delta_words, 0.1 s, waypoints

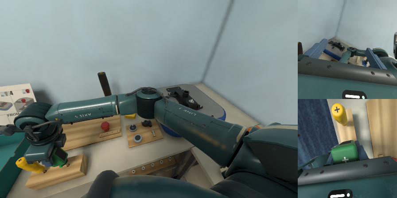R -357 396 153, -32 94 -10, -28 1 96, 42. L -316 -13 166, 82 7 57, 57 -15 -80, 110. Base. Head -21 39. Camera 568, 0 63 78, 100 0 0

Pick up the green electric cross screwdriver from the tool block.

R up 14 tipaway 0 close 8 L right 1 B500500500
